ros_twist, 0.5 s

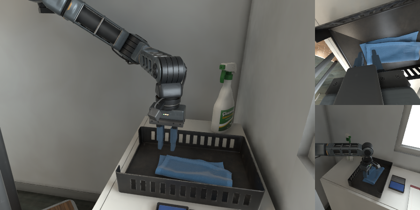R 525 -481 64, 0 -1 -100, 65 -76 1, 27. Camera 167 -933 410, 54 76 -36, 82 -57 2

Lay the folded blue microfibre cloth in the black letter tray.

twist: {linear: {x: 0.006, y: -0.005, z: -0.068}, angular: {x: -0.01, y: -0.02, z: -0.11}}
gripper: {position: 0.027}
